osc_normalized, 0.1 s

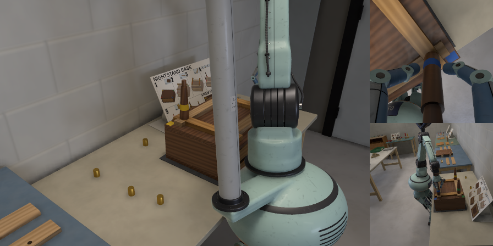R 285 -332 266, 0 0 -100, -77 -64 0, 42, tips 0 -29 146, 25 15 147, -24 14 147. Base. Camera -530 626 752, 73 -50 -47, -57 -82 -1

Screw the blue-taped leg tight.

[0.000, 0.000, 0.000, 0.000, 0.000, 0.358, 0.42, 0.000, 0.000, 0.000, 0.000, 0.000, 0.000, 0.000, 0.000, 0.000, 0.000, 0.000, 0.000]
